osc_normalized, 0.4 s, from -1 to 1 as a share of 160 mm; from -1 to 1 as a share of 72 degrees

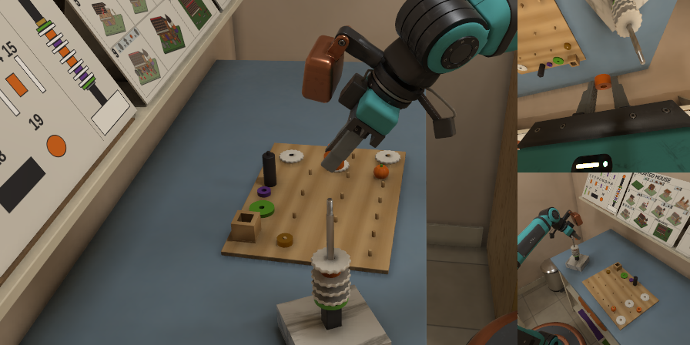R 521 227 1110, 57 -3 -82, 3 100 -1, 26. Camera 423 1002 1564, 22 -83 -52, -97 -22 -7

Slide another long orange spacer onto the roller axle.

[-0.012, 0.294, -0.017, -0.004, -0.004, 0.040, 1.00]
